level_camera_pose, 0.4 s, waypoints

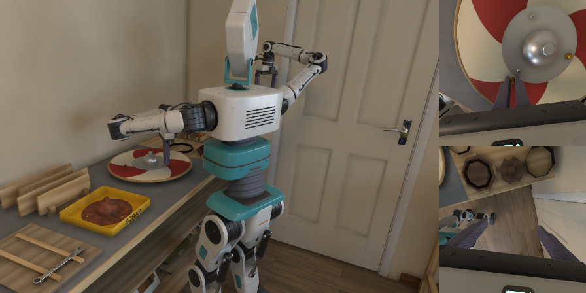R 272 325 1762, 0 100 0, 74 0 67, 128. L -234 626 1443, 0 100 0, -39 0 92, 12. Base. Camera 684, 2 35 94, 100 -5 0
R568581691500600500574500567128 L442657611500600500461500592012 B500500500

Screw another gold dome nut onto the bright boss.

L436658613500600500440500580000
